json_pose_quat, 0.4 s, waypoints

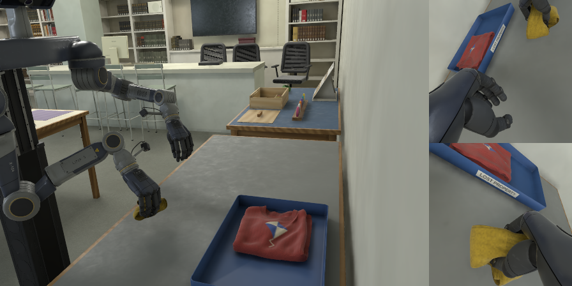R 400 -3 70, -1 0 -100, 96 -28 -1, 9, tips 15 33 125, 21 57 126, 4 56 126, -13 51 122, -28 53 110. L 372 273 142, 0 -1 -100, -74 67 0, 24, tips 15 -27 125, 21 -66 126, 4 -66 125, -13 -67 122, -28 -69 109. Base. Camera 912 -809 599, -32 89 -32, 95 32 -5
{"right": {"position": [0.400, -0.003, 0.070], "rotation": [0.003, -0.801, -0.599, 0.004], "gripper": 0.009, "thumb": [0.015, 0.033, 0.125], "index": [0.021, 0.057, 0.126], "middle": [0.004, 0.056, 0.126], "ring": [-0.013, 0.051, 0.122], "little": [-0.028, 0.053, 0.110]}, "left": {"position": [0.372, 0.273, 0.142], "rotation": [0.001, 0.404, -0.915, 0.002], "gripper": 0.024, "thumb": [0.015, -0.027, 0.125], "index": [0.021, -0.066, 0.126], "middle": [0.004, -0.066, 0.125], "ring": [-0.013, -0.067, 0.122], "little": [-0.028, -0.069, 0.109]}, "base": [0.000, 0.000, 0.000]}

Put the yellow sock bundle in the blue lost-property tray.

{"right": {"position": [0.415, -0.011, 0.077], "rotation": [0.002, -0.798, -0.603, 0.005], "gripper": 0.000, "thumb": [0.015, 0.036, 0.124], "index": [0.021, 0.055, 0.125], "middle": [0.004, 0.056, 0.125], "little": [-0.028, 0.053, 0.109]}, "left": {"gripper": 0.023, "thumb": [0.015, -0.027, 0.124], "index": [0.021, -0.067, 0.125]}}
